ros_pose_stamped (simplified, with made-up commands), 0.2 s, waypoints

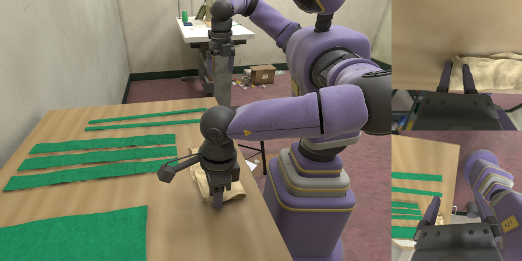R 339 -111 134, 0 0 -100, -91 -41 0, 68. L 368 335 14, 1 -4 -100, 19 -98 4, 23. Camera 387 685 401, 4 -84 -54, -100 -3 -3
right_pose: {position: {x: 0.3390, y: -0.1110, z: 0.1336}, orientation: {x: -0.839, y: 0.543, z: 0.000, w: 0.002}}
right_gripper: {position: 0.0680}
left_pose: {position: {x: 0.3676, y: 0.3352, z: 0.0137}, orientation: {x: 0.995, y: 0.096, z: 0.004, w: 0.021}}
left_gripper: {position: 0.0229}

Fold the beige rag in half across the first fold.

right_pose: {position: {x: 0.3390, y: -0.1113, z: 0.1337}, orientation: {x: -0.839, y: 0.543, z: 0.000, w: 0.003}}
left_pose: {position: {x: 0.3681, y: 0.3316, z: 0.0108}, orientation: {x: 0.995, y: 0.096, z: -0.001, w: 0.017}}
left_gripper: {position: 0.0154}
